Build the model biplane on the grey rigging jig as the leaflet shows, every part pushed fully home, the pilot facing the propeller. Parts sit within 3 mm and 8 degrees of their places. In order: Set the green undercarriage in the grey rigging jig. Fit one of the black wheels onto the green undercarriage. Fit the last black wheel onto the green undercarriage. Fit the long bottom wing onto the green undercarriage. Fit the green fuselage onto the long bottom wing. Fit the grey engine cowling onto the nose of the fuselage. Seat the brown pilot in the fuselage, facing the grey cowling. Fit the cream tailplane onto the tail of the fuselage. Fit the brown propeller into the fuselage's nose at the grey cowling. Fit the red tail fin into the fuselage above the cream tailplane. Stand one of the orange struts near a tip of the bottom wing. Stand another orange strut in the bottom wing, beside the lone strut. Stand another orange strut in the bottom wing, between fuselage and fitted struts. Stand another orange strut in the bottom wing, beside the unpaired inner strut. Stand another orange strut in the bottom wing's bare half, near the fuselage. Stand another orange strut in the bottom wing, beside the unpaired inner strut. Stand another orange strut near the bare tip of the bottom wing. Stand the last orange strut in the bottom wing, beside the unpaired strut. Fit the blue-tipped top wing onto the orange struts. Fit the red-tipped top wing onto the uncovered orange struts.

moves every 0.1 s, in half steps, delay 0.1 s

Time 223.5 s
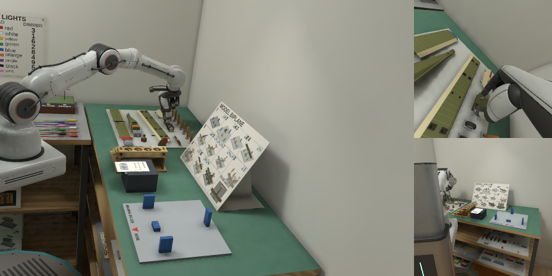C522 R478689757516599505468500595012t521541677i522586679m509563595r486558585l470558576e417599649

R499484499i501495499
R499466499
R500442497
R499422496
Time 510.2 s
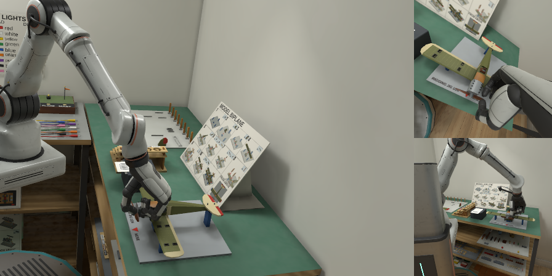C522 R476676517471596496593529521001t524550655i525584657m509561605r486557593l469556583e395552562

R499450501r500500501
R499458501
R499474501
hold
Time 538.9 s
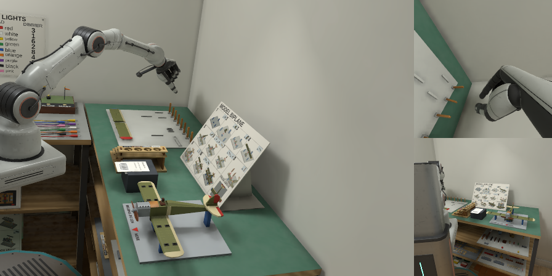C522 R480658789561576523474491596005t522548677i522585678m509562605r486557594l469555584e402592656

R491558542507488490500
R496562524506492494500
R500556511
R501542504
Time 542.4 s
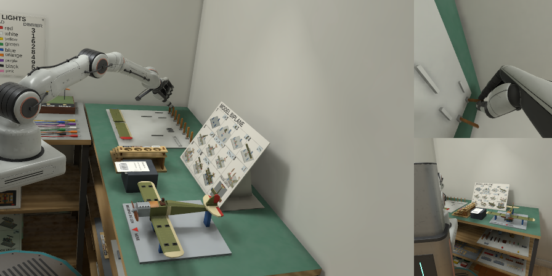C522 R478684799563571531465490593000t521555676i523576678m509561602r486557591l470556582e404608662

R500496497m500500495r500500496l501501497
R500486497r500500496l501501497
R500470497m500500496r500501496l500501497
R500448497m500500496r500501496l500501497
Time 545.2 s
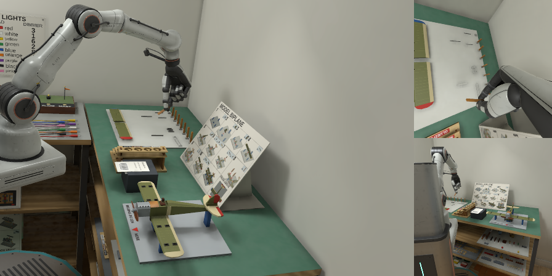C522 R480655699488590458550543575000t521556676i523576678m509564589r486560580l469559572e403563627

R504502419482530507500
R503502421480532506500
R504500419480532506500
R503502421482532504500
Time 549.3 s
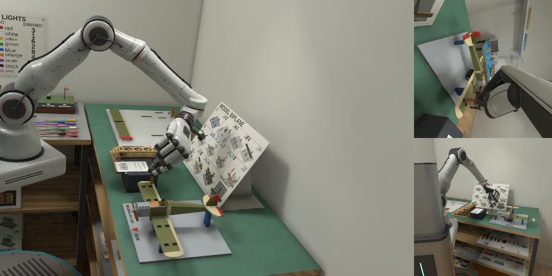C522 R481667571436570468535490407000t521556676i523576678m509564589r486560580l469559572e422567601

R496500501
hold
hold
hold
R496500499499500499500
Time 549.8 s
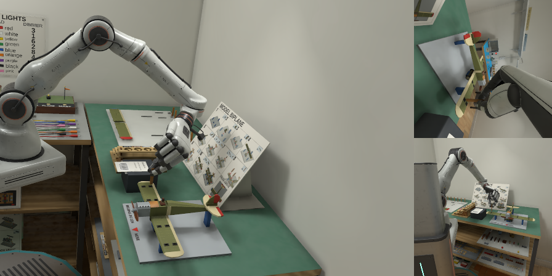C522 R481667571436570468535490407000t521556676i523576678m509564589r486560580l469559572e421567601

R494502497
R496502499
R497500500501502499500
hold
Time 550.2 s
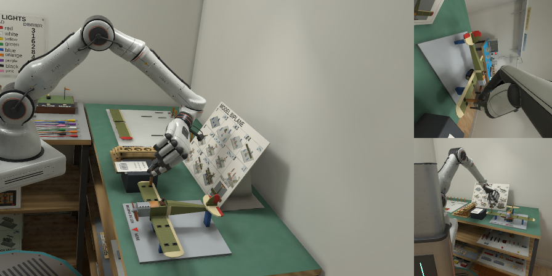C522 R480667571436570468535490407000t521556676i523576678m509564589r486560580l469559572e421566601

hold
R499500499
hold
R499500499t503516494r499501499
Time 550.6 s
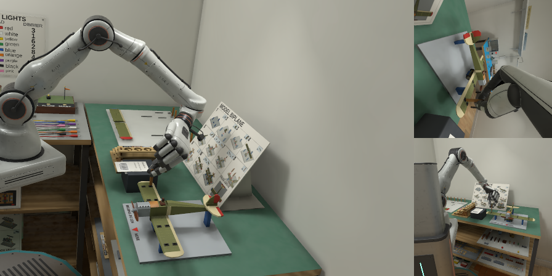C522 R480668570436570469534490407000t521556676i523576678m509564589r486560580l469559572e421566601

hold
R497502500
R497504500
hold
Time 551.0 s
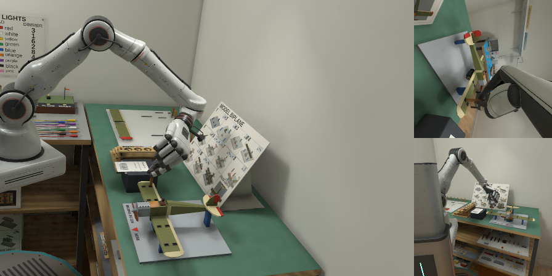C522 R480668570436570469534490407000t521556676i523576678m509564589r485561579l469559572e422567601

R499500501
R499500501
hold
hold
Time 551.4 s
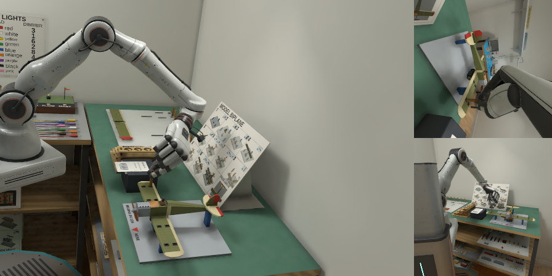C522 R481669571436570469534490407000t522556676i523576678m509564589r485561579l469559572e422567601

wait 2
R499504499
R499508499
R497506500
hold
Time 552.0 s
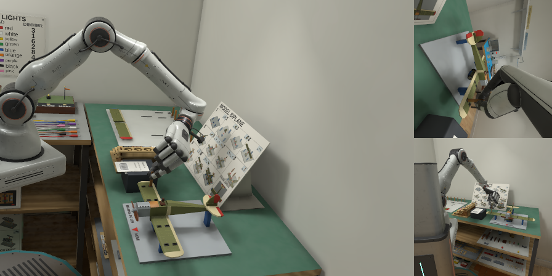C522 R481670571436570469534490407000t522556676i523576678m509564589r485561579l469559572e423568601

hold
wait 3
R499500499
hold
hold
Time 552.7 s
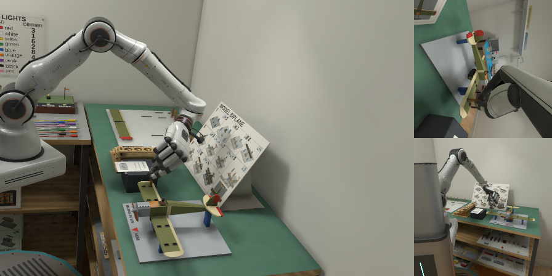C522 R481670570436570469534490407000t521556676i523576678m509564589r485561579l469559572e423568601

hold
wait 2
Rt502508498i501492498
Rt501500500i500499500
Rt500499500i500501500
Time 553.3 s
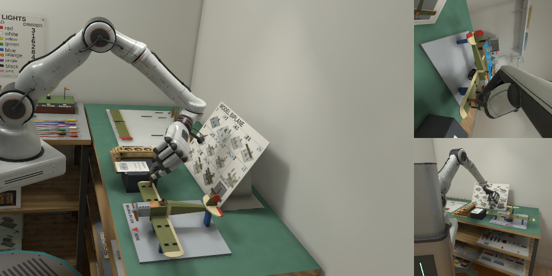C522 R481670570436570469534490407000t521555676i523577678m509564589r485561579l469559572e423568601

R497500500t500499499i500501499
Rt500499499i500502499
Rt501498500i500503500
Rt500494501i499507500m500498506r500498505l501498505
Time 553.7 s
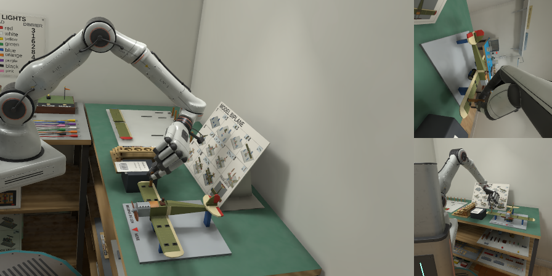C522 R480670571436570469534490407000t521553675i523579678m509564589r485561579l469559572e423568601

Rm500499506
Rt500497501m499499511r500498509l501498508
Rm499500506r500499507
Rm499501505r500501505l500500504
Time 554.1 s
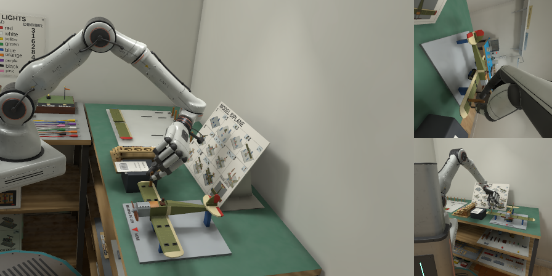C522 R480670571436570469534490407005t521548677i522585678m509562599r486558589l469556580e423568601

Rm500500503r500500503l500500502
Rm500500503r500500503l501500502
Rm500500503r500499502
Rm500500503r500499502l501499502
R497488500
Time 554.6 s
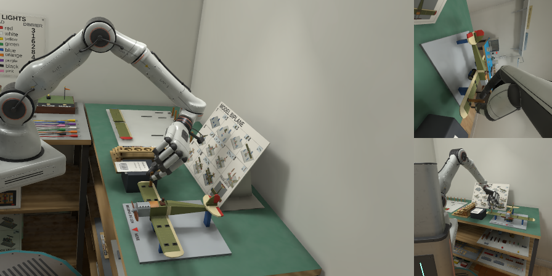C522 R480670571436570469534490407005t521548677i522585678m509562604r486558593l470556584e423568601

R497470500
R499456507501496501500
R499450521507492504500
R499460541511486508500
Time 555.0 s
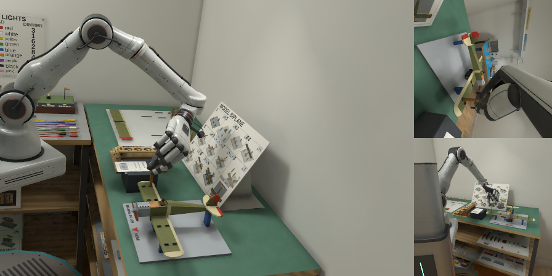C522 R481662573436570468538493408005t521548677i522585678m509562605r486557594l470555584e419564601

R500482557516480513500
R501498569521476516500
R500502571523474517500
R500502571523474514500
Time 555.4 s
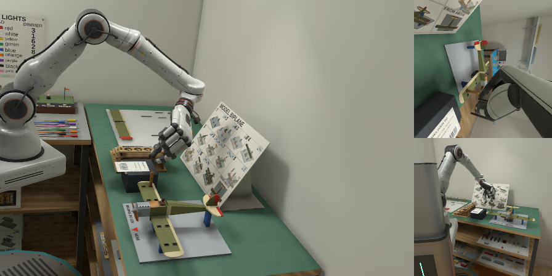C522 R481660587434567466553510416005t521548677i522585678m509562605r486557594l470555584e415562605

R500502571523474514500
R500502571524476516500
R500502574524476516500
R500504574524474513500
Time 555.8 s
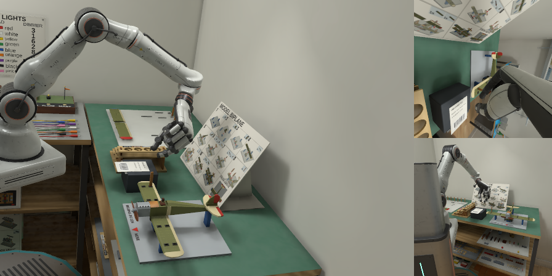C522 R481661603433565464566530431005t521548677i522585678m509562605r486557594l470555584e414562609

R499504572524474513500
R499502572524474513500
R500502574523474511500
R499502572523474511500
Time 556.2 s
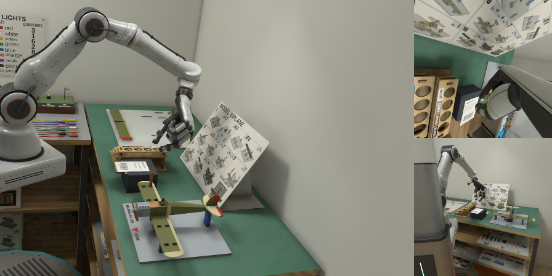C522 R481662619434564460574547452005t521548677i522585678m509562605r486557594l470555584e413563613

R500502574524472510500
R498500575523470509500
R498500575521470507500
R498502575521472507500
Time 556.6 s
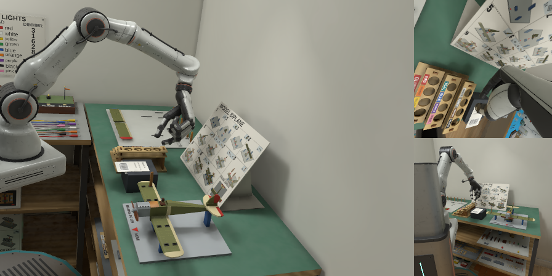C522 R482662635439565455578559478005t521548677i522585678m509562605r486557594l470555584e412564616

R498502575523472506500
R497502574523470506500
R497500574523470506500
R497500576521470504500
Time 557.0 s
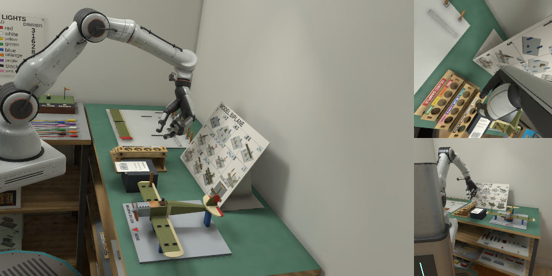C522 R482663651446569452576564506005t521548677i522585678m509562605r486557594l470555584e411565620

R498500575521470501500
R497500576521468501500
R497500574521468501500
R497502574521470501500
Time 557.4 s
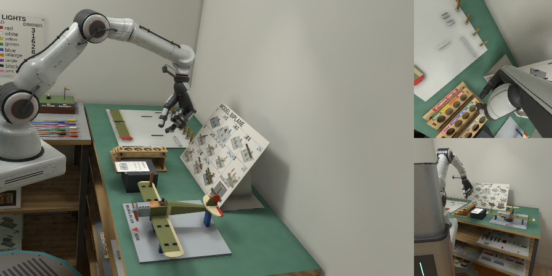C522 R482663668457575449570563533005t521548677i522585678m509562605r486557594l470555584e410566624

R497502576521470499500
R497500576520470497500
R496500578521468496500
R497500576521468496500
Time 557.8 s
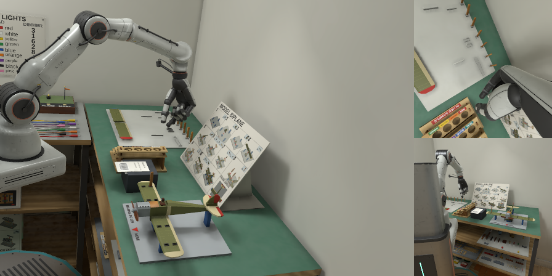C522 R482664685470582451559556558005t521548677i522585678m509562605r486557594l470555584e410568628

R497502576521470496500
R497502576520470494500
R497500576520470492500
R497500576521470490500
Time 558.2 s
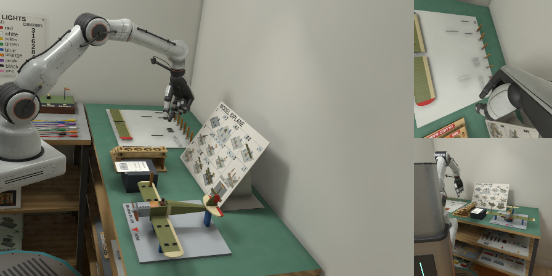C522 R482664703485589457545545577005t521548677i522585678m509562605r486557594l470555584e409570632

R497502576521468490500
R497502579521468490500
R497500579520470489500
R496502581521470487500
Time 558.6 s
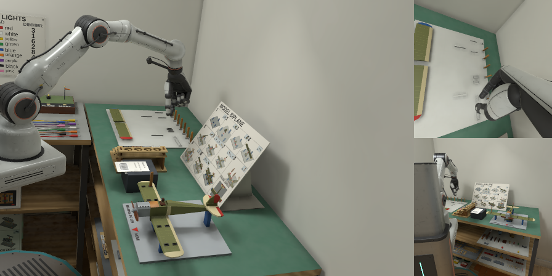C522 R482665721501595468527531591005t521548677i522585678m509562605r486557594l470555584e409573636

R497502579521472487500
R497502582521472484500
R498504583520472483500
R497504585521472482500
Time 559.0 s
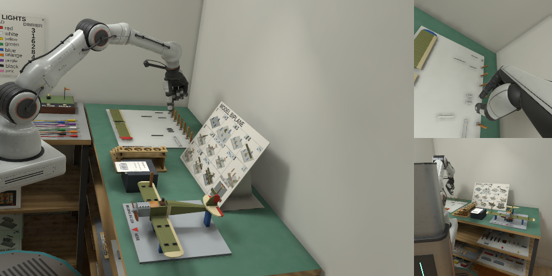C522 R483666740517597482508516598005t521548677i522585678m509562605r486557594l470555584e408578641

R497506585521474479500
R497504585521474479500
R497504588521474479500
R500506588521476479500
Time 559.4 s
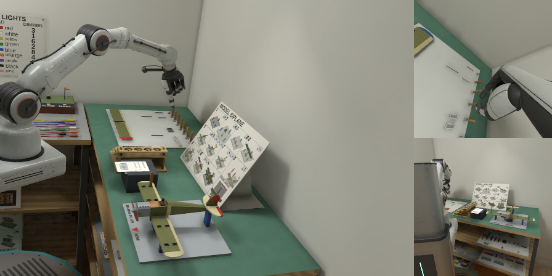C522 R483667760533594500490503599005t521548677i522585678m509562605r486557594l470555584e408584647

R500506588523476477500
R500510585521476476500
R500514582520476477500
R501524564516480484500
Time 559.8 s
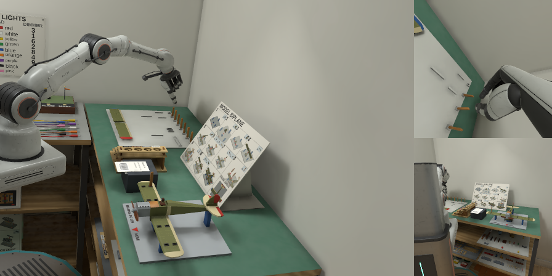C522 R483669780546586520472493596005t521548677i522585678m509562605r486557594l470555584e409595653

R501536535511488492500
R503532511
R501514501504500499500
hold
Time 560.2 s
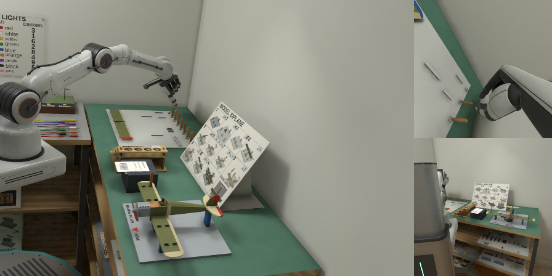C522 R483674786549583526467491594005t521548677i522585678m509562605r486557594l470555584e410601656

hold
R501500496
R500500494504500501500
R500504492510500501500
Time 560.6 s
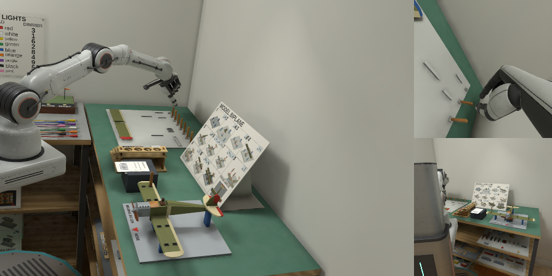C522 R483675786548583527467489594005t521548677i522585678m509562605r486557594l470555584e410600655

R500506489514500500500
R500506486517500500500
R501516484514502500500
R503530489510502501500
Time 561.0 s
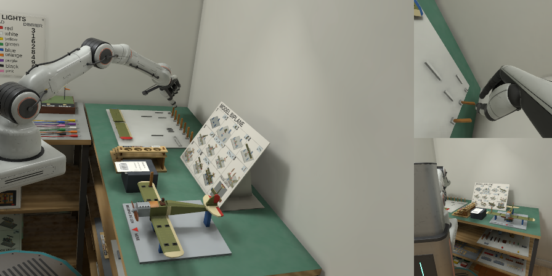C522 R483677784549580535468479592005t521548677i522585678m509562605r486557594l470555584e410594652

R500538494
R500532497503500500500
R500518497
R500506497
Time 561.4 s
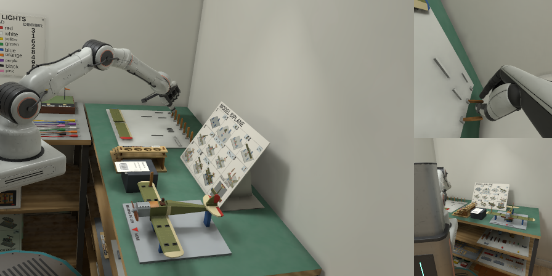C522 R484684784548579537468476592005t521548677i522585678m509562605r486557594l470555584e411597653

hold
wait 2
Rt500506500i500497501
hold
Rt500506500i500495500
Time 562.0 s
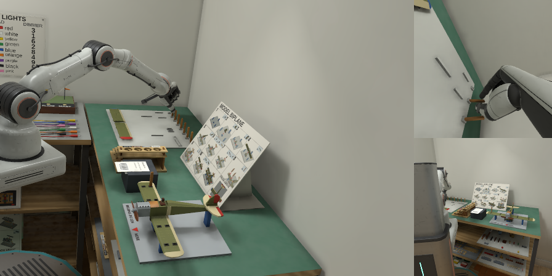C522 R484684784548579537468476592001t521551677i522584679m509562605r486557594l470555584e411597653

Rt500505500i501493500
Rt500505500i501494500
Rt500502500i501495500
Rt501506497i501493497m500499499r500500499l500500499
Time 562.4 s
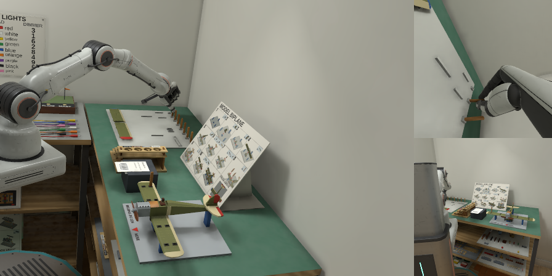C522 R484684784548579537468476592000t521556677i523579679m509562605r486557594l470555584e411597653

Rt501513495i502487494m500500495r500500496l501501496
Rt502519493i503483493
Rt502518494m500500495r500500496l501501496
Rt502517494m500500496r500500496l501501497
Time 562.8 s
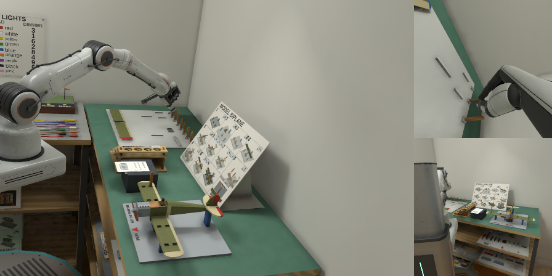C522 R484684784548579537468476592000t521557676i523577678m509562600r486557590l470556581e411597653

Rm500500496r500501496l501501497
Rm500500496r500501496l500501497
Rm500500496r500501496l500501497
Rm500500496r500501496l500501497
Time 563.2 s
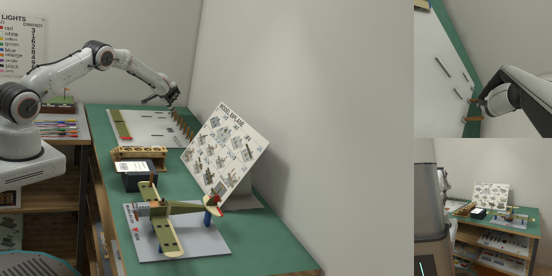C522 R484684784548579537468476592000t521557676i523578678m509562595r486558585l470558576e411597653

Rm500500496r500501496l500501497
hold
R500498494m500501497r499502498l500501498
hold
